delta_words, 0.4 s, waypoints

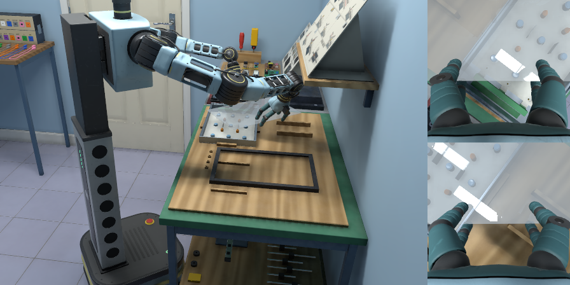R 251 690 1514, -24 87 43, 87 0 49, 94, tips 19 -55 131, 19 55 131, -19 56 131, -19 -55 131. L 139 690 1685, 24 87 -44, -87 0 -49, 112, tips 19 66 131, 19 -66 131, -19 -66 131, -19 66 131. Base. Camera 777, 1 47 88, 100 -2 0

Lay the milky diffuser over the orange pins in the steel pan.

R left 1 up 1 away 1 tipaway 0 open 1t500500501i500500500m500500500r500500500 L up 1 near 2 tipaway 0t500500500i500500500m500502501r500498501 B499504529
